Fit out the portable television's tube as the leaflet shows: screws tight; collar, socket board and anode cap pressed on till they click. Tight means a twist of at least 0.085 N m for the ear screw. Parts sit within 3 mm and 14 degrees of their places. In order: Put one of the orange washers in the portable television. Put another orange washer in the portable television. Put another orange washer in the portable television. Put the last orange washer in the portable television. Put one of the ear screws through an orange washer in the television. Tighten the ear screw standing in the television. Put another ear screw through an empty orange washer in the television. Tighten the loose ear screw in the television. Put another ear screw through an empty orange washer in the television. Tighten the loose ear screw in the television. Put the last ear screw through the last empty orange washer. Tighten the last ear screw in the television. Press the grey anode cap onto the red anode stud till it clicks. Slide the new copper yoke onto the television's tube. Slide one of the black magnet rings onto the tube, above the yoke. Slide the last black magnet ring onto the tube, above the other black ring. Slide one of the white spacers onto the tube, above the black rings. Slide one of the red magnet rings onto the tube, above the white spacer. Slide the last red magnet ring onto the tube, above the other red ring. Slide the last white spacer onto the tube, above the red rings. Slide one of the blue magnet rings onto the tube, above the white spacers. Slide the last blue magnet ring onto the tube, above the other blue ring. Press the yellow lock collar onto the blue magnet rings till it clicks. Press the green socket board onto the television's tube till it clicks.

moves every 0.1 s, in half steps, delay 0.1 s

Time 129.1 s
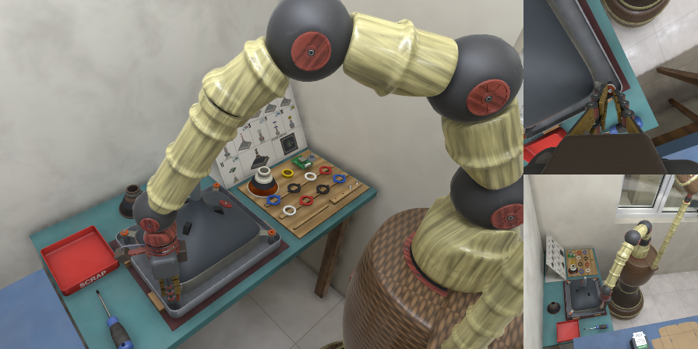C539 R455691372500600500528500404014e518536368

hold
hold
R508478503
R513454509500498500505
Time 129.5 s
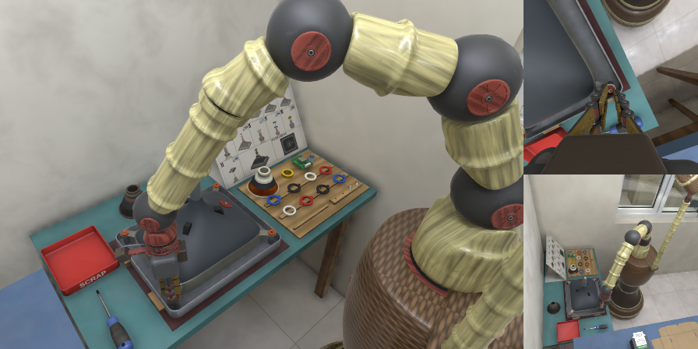C539 R456690372500600500528500404015e518535368

R535436531499490502500
R562438554500482500500
R582454572500476500500
R586472577500472500500
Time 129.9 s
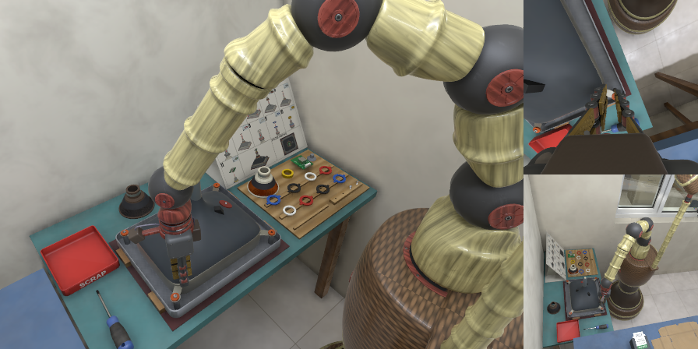C539 R469678384499600500541500409018e529524373

R589488579501470498500
R589492579501470498500
R591496580501472498500
R591496580501472498500
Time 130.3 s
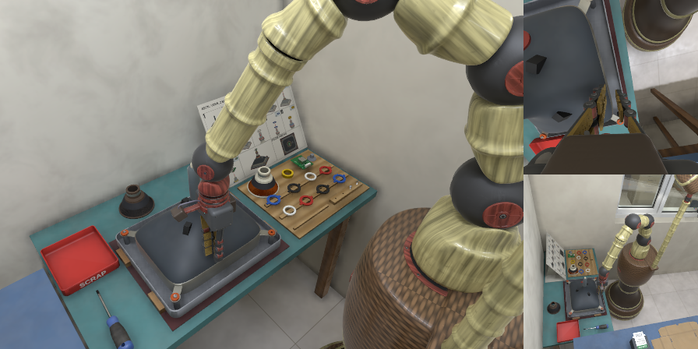C539 R484677398499600499557500418020e538519382

R591498580501470498500
R591500580503470499500
R589502582503472499500
R591504580504472498500
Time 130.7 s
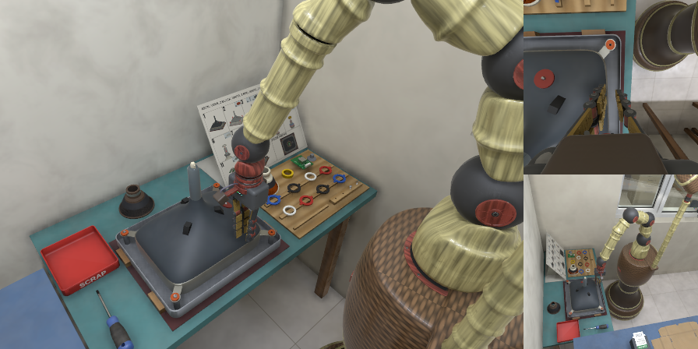C539 R505678416499600499574500433020e547516392

R591504580502470497500
R589504579501470498500
R589504582503472499500
R589504582503472499500
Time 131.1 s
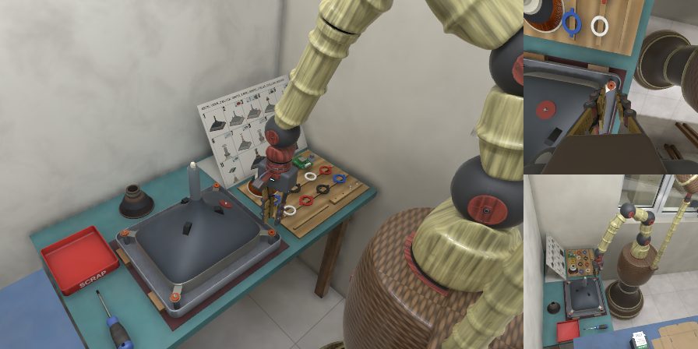C539 R523679432499600499587501450020e556515402

R591504580502470497500
R591504580502470497500
R591504580503470499500
R591504583503472499500
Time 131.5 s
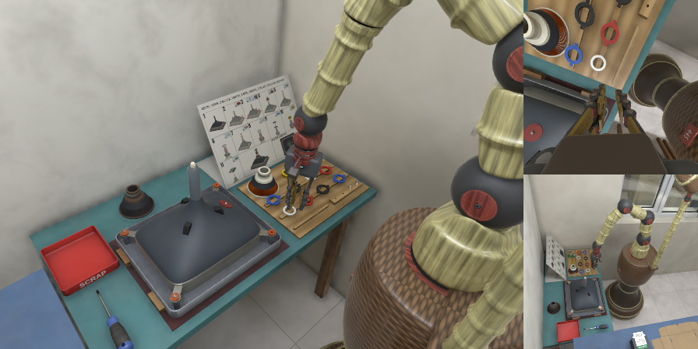C539 R539680446499600499594501467020e566516412

R591504583502472497500
R589504582502470497500
R588504581504470498500
R592504579504470498500
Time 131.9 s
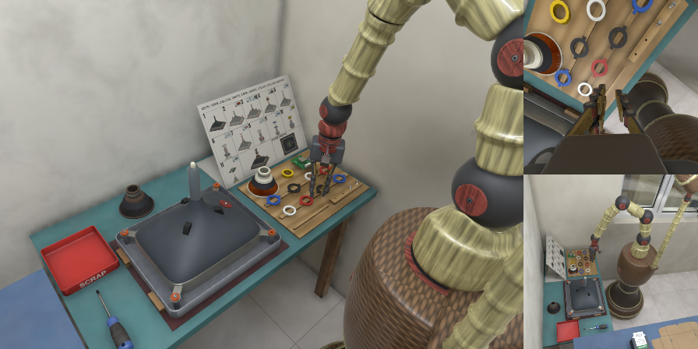C539 R557682463499600499599501487020e576518422

R591504580502472497500
R591504580501472498500
R588504581501470498500
R586506577502472497500
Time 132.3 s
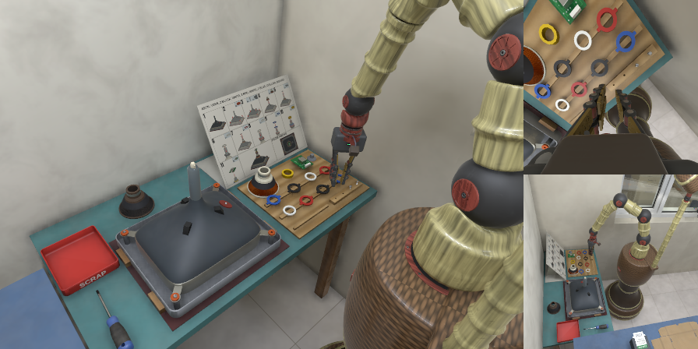C539 R575683479499600499600502508020e587521431

R572518565502476497500
R556530550502482497500
R531534528504490498500
R512526511
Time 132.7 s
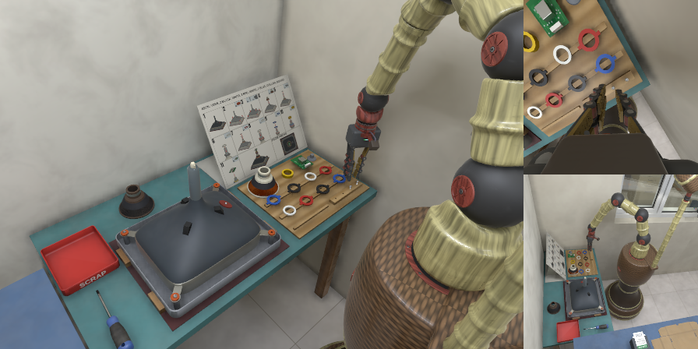C539 R587689489499600499598501521020e593528439

R500514500
R498502499501500498500
hold
hold
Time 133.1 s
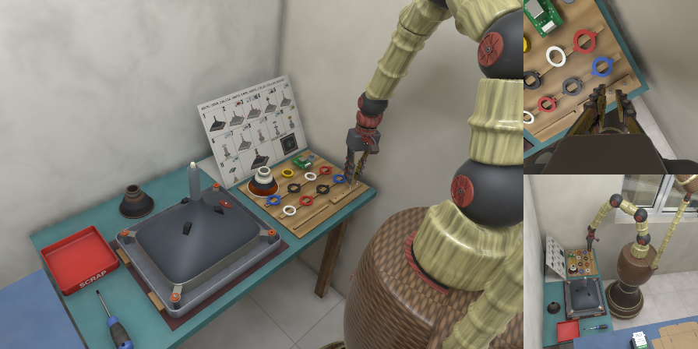C539 R587691490500600500598500521020e593529440

hold
hold
R498496496
hold
hold
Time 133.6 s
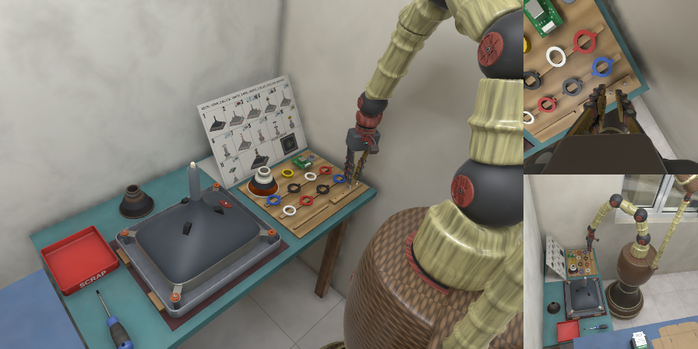C539 R587691490500600500598500521020e593529440

hold
R501516496
R502532494
R502536494
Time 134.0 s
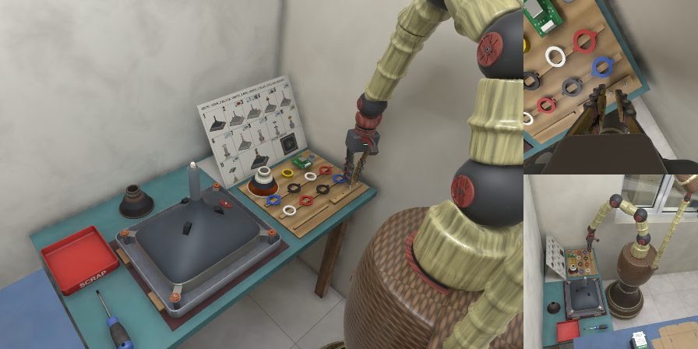C539 R587695489500600500598500521020e592532442

R501524498
R501512496
hold
hold
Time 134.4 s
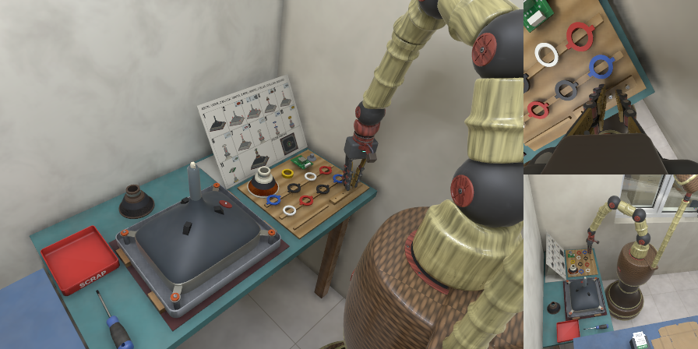C539 R587699489500600500598500521020e592535443

R501496498500500500480
hold
R500498500
hold
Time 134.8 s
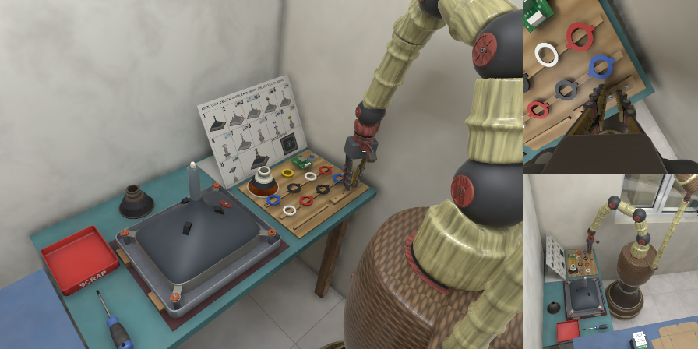C539 R587699489500600500598500521018e592535443

hold
hold
hold
hold
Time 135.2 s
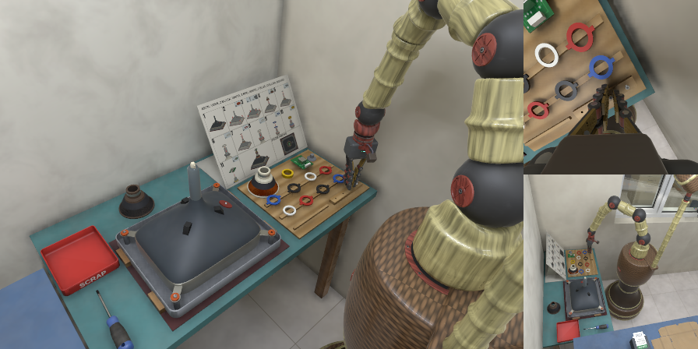C539 R587699489500600500598500521008e592535443

hold
hold
R499484497
R499472497
R497456498502498501500
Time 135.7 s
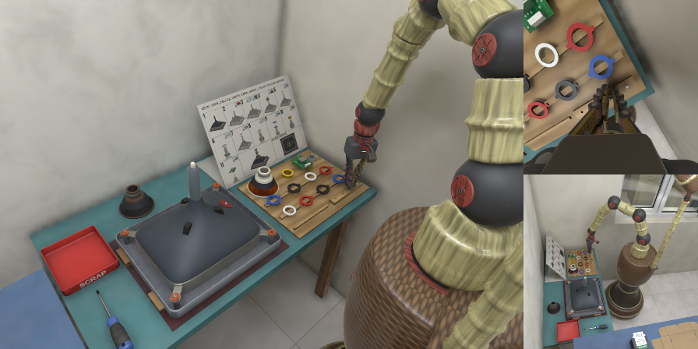C539 R587697489500600500598500521008e592533442

R489450495500494500500
R461444493500482500500
R430446486498468499500
R404456486500458500500
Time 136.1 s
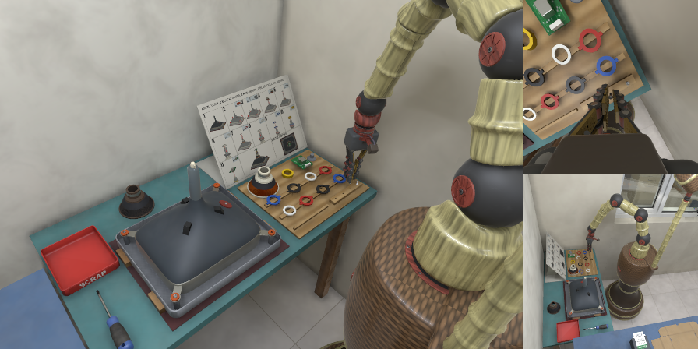C539 R582687488500600500596500530008e588526436

R395468484499452502500
R393476483499450502500
R393478483499450502500
R390476484499450502500
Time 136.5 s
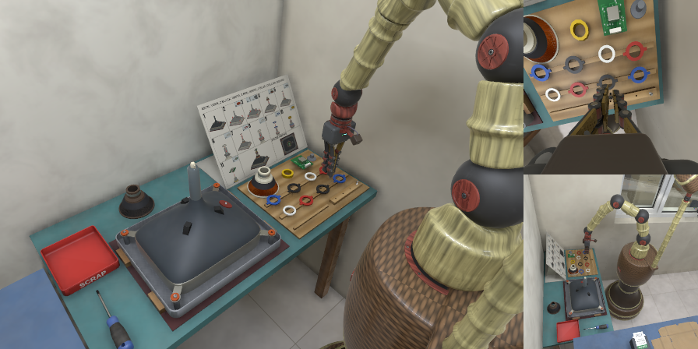C539 R560681486501600500580499560008e577523431

R390476484499450502500
R391476482501450503500
R391476482501450503500
R392476485501450503500
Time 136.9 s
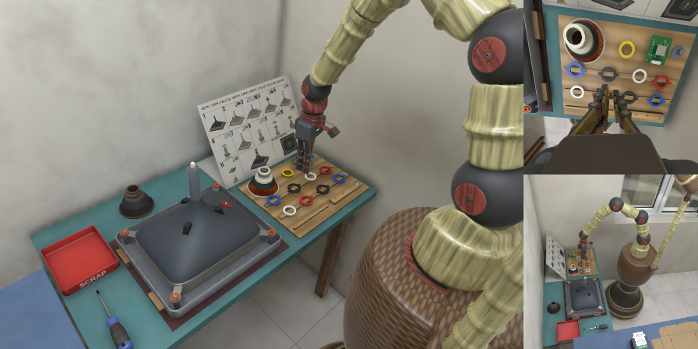C539 R538677483501600500554499584008e566523427

R392480485499450502500
R391486482499450502500
R390492484499450502500
R390496484499450502500
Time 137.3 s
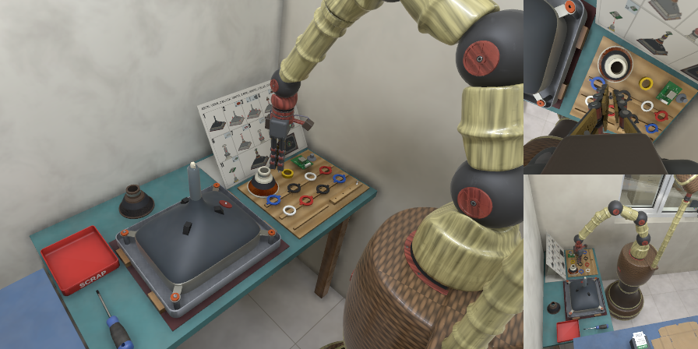C539 R515674480501600500522500598008e555525424

R390498484501448503500
R390498484501448503500
R391498482502450501500
R392500485502450501500
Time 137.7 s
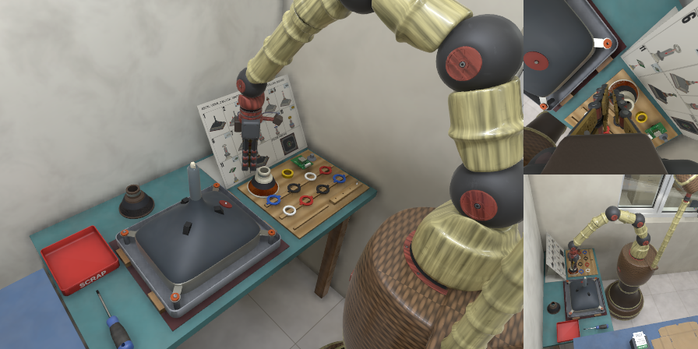C539 R493674477501600500485501599008e543531423

R396504486501452503500
R417516487501462503500
R442528490501472503500
R472530495
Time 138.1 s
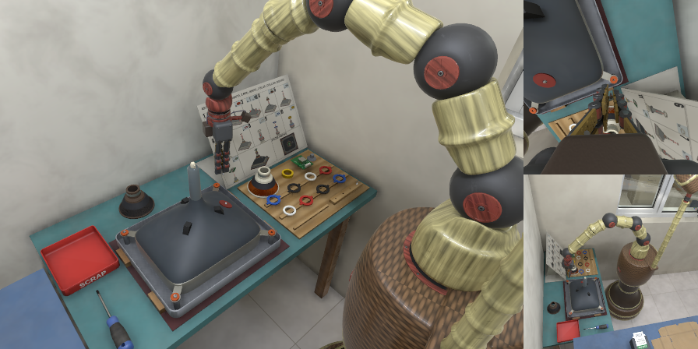C539 R473677474501600500456500590008e533540422

R493524500
R504512501499500502500
hold
hold
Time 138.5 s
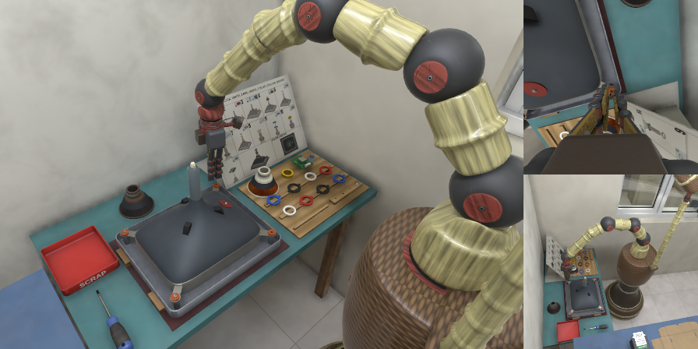C539 R470682474500600500452500588008e532542423

hold
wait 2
R504498501
hold
hold
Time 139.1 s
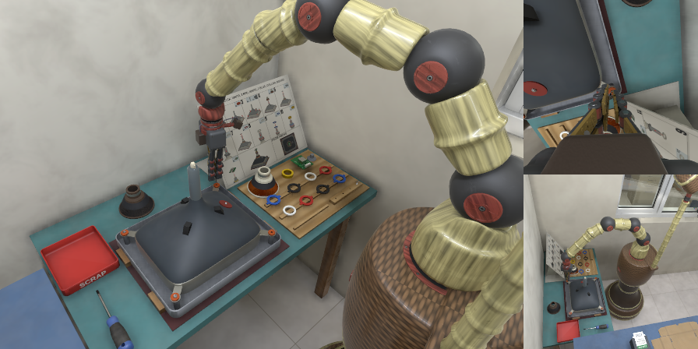C539 R471682474500600500452500588008e532543423

hold
R502504504
R501512506
R502516504
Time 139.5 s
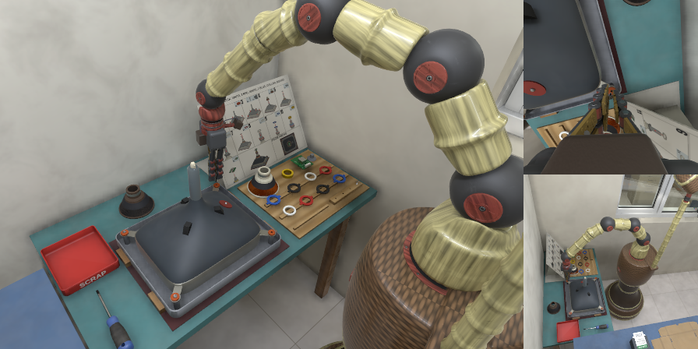C539 R471683475500600499452501588008e531544424

R502514501502500501500
R503510499
R503510499
R501504498
